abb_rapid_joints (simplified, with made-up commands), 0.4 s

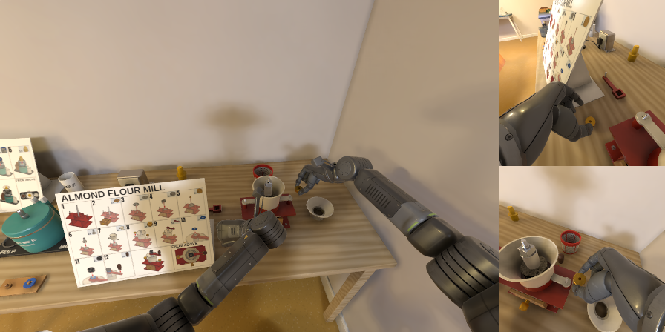R joints 66 17 -66 53 78 -47 13, 640 -30 157, -14 40 -91, 94 35 0, 12, tips 15 28 124, 16 65 126, 6 45 63, -10 42 56, -22 42 51. L joints 21 1 -34 91 -39 -115 135, 465 181 86, 51 17 -84, 30 -95 -1, 26, tips 15 -18 124, 15 -76 126, 6 -43 74, -10 -40 66, -21 -39 60. Torso joints 350. Base. Camera 80 19 693, 75 19 -63, 24 -97 0
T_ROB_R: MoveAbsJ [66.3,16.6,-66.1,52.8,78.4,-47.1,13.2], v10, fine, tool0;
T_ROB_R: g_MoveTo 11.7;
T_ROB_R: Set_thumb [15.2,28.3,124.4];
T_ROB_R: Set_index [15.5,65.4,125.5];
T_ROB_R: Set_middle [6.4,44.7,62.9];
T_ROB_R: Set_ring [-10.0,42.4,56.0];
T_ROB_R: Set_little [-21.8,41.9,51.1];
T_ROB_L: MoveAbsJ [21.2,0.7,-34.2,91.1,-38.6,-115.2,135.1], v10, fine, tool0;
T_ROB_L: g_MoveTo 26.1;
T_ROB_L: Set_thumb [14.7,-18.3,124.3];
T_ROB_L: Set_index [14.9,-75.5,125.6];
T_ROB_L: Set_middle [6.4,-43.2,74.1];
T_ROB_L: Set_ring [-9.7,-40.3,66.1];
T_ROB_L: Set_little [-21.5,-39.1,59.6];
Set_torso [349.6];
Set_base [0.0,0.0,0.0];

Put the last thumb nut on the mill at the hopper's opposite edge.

T_ROB_R: MoveAbsJ [66.3,16.6,-66.1,53.0,78.3,-47.1,13.3], v10, fine, tool0;
T_ROB_R: g_MoveTo 0.0;
T_ROB_R: Set_thumb [16.3,40.0,121.4];
T_ROB_R: Set_index [17.0,54.3,122.4];
T_ROB_R: Set_middle [6.4,44.2,63.2];
T_ROB_R: Set_ring [-10.4,41.9,56.4];
T_ROB_R: Set_little [-21.4,41.9,51.3];
T_ROB_L: MoveAbsJ [20.6,-0.7,-33.2,86.8,-39.5,-113.2,138.8], v60, fine, tool0;
T_ROB_L: g_MoveTo 25.7;
T_ROB_L: Set_thumb [14.8,-18.1,124.3];
T_ROB_L: Set_index [14.9,-75.4,125.2];
T_ROB_L: Set_middle [6.3,-43.3,73.6];
T_ROB_L: Set_ring [-9.8,-40.5,65.5];
T_ROB_L: Set_little [-21.3,-39.2,59.6];
